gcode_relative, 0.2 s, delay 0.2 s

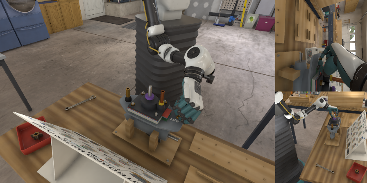R 533 -349 180, -9 -61 -78, 97 -22 6, 2, tips 18 34 106, 18 57 108, 6 45 63, -11 43 56, -22 42 51. Base. Camera 781 -631 562, -70 38 -61, 47 88 1

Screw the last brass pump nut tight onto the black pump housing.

G91 G1 X0.1 Y0.4 Z-2.8 A0.0 B0.0 C0.0 S0.0
